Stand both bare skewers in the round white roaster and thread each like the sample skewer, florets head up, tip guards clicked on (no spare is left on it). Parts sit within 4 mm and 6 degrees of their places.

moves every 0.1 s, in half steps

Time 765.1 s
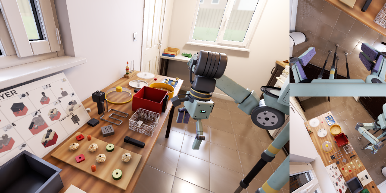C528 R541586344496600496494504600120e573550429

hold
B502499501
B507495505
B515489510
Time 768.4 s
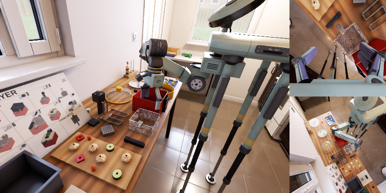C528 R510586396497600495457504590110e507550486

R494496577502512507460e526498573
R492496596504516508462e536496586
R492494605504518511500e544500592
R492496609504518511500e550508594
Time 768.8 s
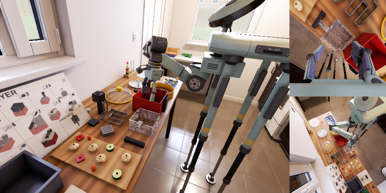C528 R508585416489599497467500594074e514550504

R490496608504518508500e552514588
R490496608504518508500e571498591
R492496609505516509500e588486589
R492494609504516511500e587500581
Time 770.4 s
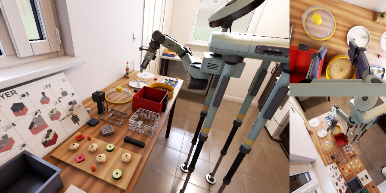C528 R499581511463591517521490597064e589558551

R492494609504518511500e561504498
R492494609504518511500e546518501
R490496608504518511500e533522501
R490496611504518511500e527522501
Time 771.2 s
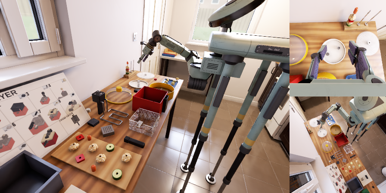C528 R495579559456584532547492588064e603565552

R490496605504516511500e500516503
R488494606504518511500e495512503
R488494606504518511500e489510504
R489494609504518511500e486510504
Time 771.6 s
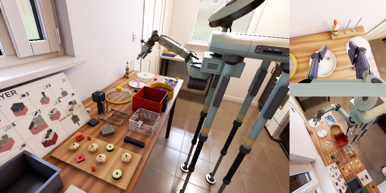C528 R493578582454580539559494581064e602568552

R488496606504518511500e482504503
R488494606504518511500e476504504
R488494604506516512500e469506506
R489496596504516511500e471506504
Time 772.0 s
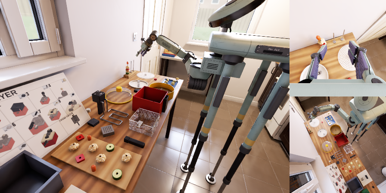C528 R492577603454576546568497573064e598569553

R490496582502514510500e472502503
R490496556502510507500
R491496534503506505500
R493498518
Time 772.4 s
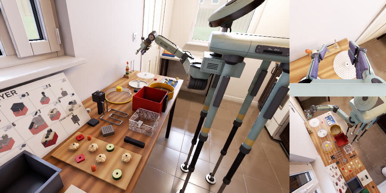C528 R490576620454573551575500567064e593569554

R495500509502502501500
hold
R497498500
hold
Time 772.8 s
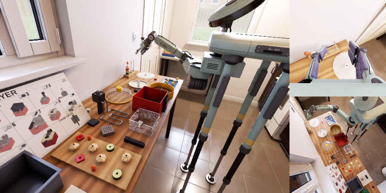C528 R490576621454572552575500566064e592569554

hold
hold
R494512501500500500462
R489530504
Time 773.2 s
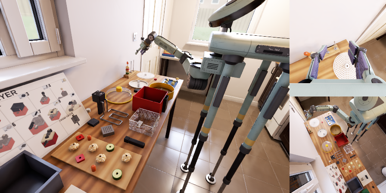C528 R489578621454572552575500566063e592570554

R477554510
R469576513498500499500
R466584516e476534504
R469584519498500499477e477530502
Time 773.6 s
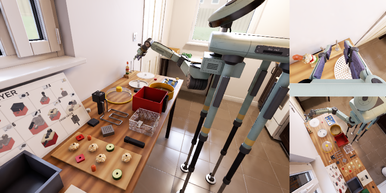C528 R482594625455573551575500566032e587577555

R475572521e479530501
R478564518
R479562519
R481558520
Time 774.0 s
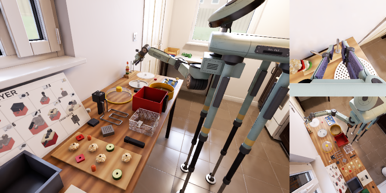C528 R477608629455573551575500566022e582583555

R482554519
R486548517
R490528512
R494514511
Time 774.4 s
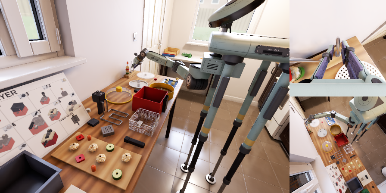C528 R474617632455573551575500566022e578588554

hold
hold
hold
R500498500500500500478
hold
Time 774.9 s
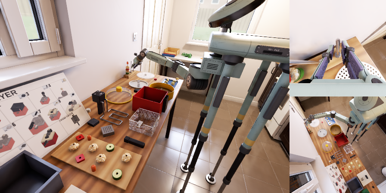C528 R474617633455573551575500566022e577588554

hold
hold
hold
hold
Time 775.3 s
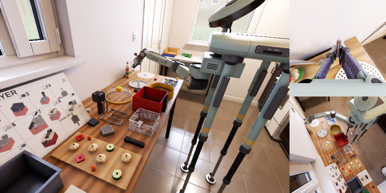C528 R474617633455573551575500566005e577588554

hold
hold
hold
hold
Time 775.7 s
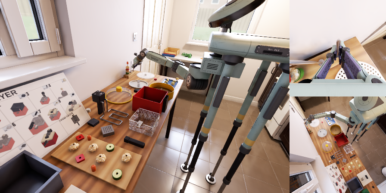C528 R474617633455573551575500566004e577588554

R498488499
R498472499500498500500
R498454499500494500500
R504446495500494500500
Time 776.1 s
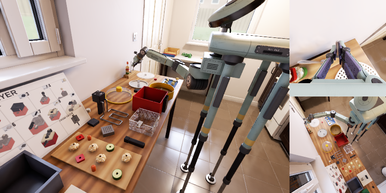C528 R474612632454573550574500568006e576586554

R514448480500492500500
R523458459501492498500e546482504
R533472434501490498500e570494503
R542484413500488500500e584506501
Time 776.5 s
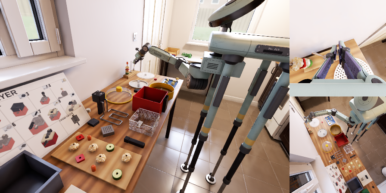C528 R477603626452573549570498571005e586582555

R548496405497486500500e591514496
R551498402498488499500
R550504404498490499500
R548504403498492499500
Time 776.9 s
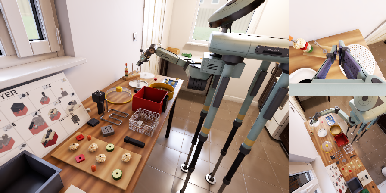C528 R490602603448573545563497577004e605585553

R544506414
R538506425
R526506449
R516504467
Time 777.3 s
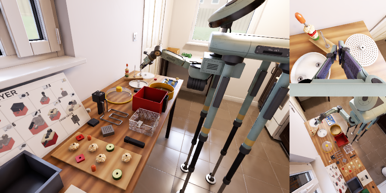C528 R498603588447573544562497578004e615588551

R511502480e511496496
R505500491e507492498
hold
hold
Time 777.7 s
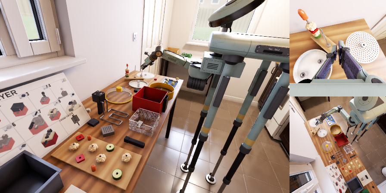C528 R499603584447573543562498578004e617587550

hold
hold
hold
R497504503495500496500
R493508505491500492500
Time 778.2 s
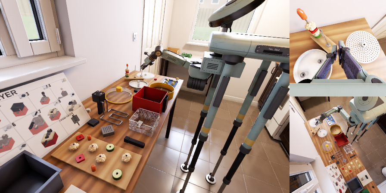C528 R499604585449575542562499578004e616587550

R489510507490500490500
R488510508490500490500
R489510507490500490500
R491508505492500494514
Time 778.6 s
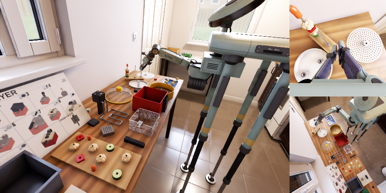C528 R497606586455582536562499579004e610584552

R495504503495500496500
hold
hold
hold
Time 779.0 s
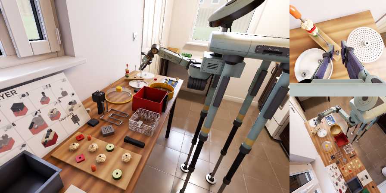C528 R496606587456583535562500579020e608583553

hold
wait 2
R500510500503504503500
R500520500505506507500
R500530500508508509500
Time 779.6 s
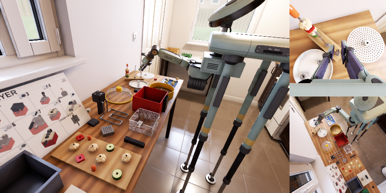C528 R496608587455581537564500577020e609586552

R500536500510512510500
R500536500510512510500
R500528500508508509500
R498520499
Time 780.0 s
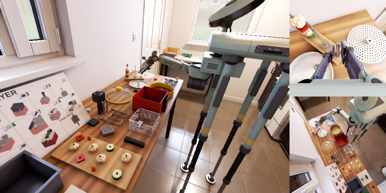C528 R496615587452575546569500572020e612593551

R500512500
hold
R500502500
R500500500500500500480
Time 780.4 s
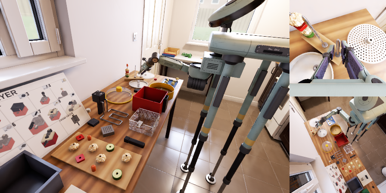C528 R496617587452574547570500572020e613594551

hold
hold
hold
hold
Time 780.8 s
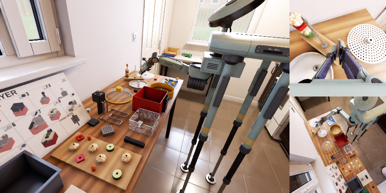C528 R496617587452574547570500572005e613594551

hold
hold
hold
hold
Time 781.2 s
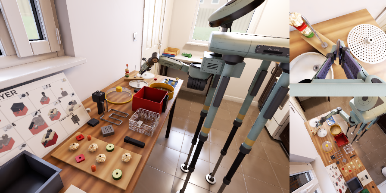C528 R496617587452574547570500572004e613594551

hold
R494500508
R487498516
R484498520
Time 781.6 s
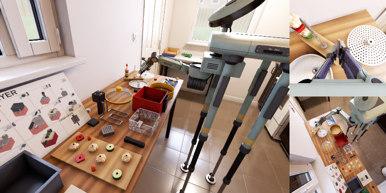C528 R494617589452575546570500572004e611593551

R480498522e482490506
R478498524
R477500522
R476500520
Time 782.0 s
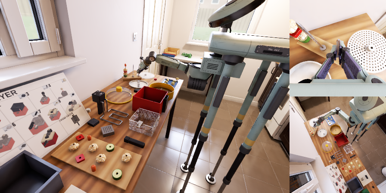C528 R489617594452575546570500572004e607592553

R476500520
R475498521
R475498521
R476500520
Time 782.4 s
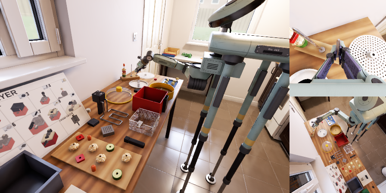C528 R485617598452575546570500572004e601591554

R476500520
R476500520
R478500521
R478500521
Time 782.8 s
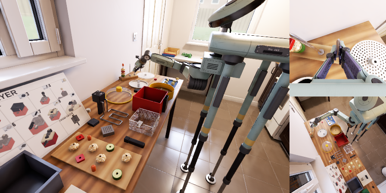C528 R479617603452575546570500572004e595591554

R477498522
R478498521
R478498521
R481500520
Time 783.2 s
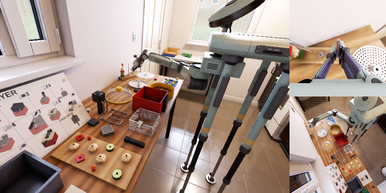C528 R474617607452575546570500572004e589590555

R483500517
hold
hold
hold
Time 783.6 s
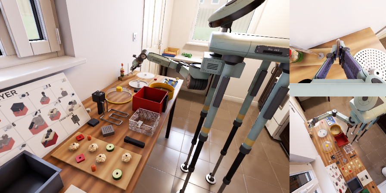C528 R472617609452574547570500572004e586590555

R500500500
R499500502
R497500510
R493500518
R493500525
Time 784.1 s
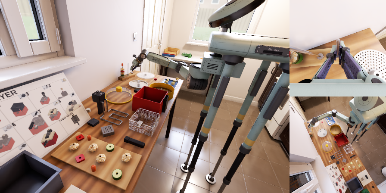C528 R472617611452574546570500572004e585590555

R493500528
R495500529
R496500527
R499498530
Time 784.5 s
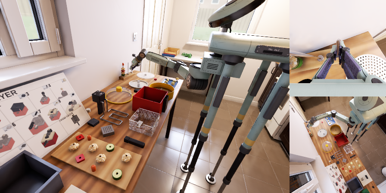C528 R470617616452575546569500572004e581589554

R502498530e493490499
R503498531
R504500529
R507500529
